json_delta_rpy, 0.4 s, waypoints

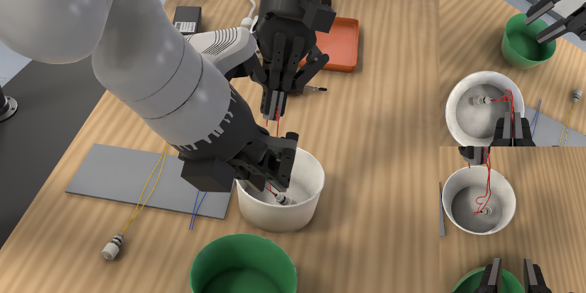R 530 -229 166, 37 41 -83, 93 -10 36, 21. L 507 -93 163, 3 -60 -80, -83 -46 32, 1. Camera 612 -624 565, -24 71 -67, 95 31 0

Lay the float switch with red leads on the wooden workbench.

{"right": {"position": {"x": 14.2, "y": -86.5, "z": 30.7}, "rotation": {"roll": -11.3, "pitch": -6.8, "yaw": -8.1}, "grip": 0.30}, "left": {"position": {"x": 0.5, "y": -2.7, "z": 72.3}, "rotation": {"roll": 5.4, "pitch": -11.1, "yaw": 1.4}}}
